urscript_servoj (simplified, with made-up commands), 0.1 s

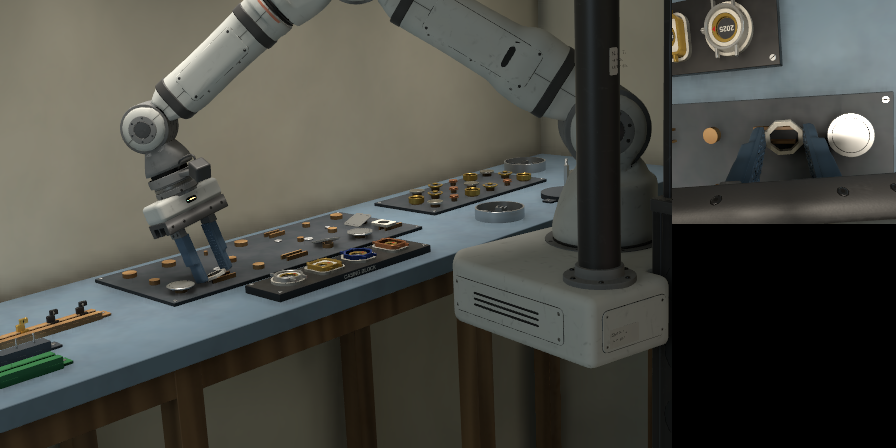R joints -52 49 80 2 70 40, 400 450 20, -23 -23 -94, -21 96 -18, 36. Torso joints 486. Camera -1034 1130 454, 82 -52 -23, -54 -84 -6
servoj([-0.9089, 0.8510, 1.4028, 0.0435, 1.2202, 0.7009])
rq_move(172)
set_torso([0.486])

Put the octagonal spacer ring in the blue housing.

servoj([-0.9092, 0.8491, 1.3943, 0.0428, 1.2307, 0.7012])
rq_move(177)
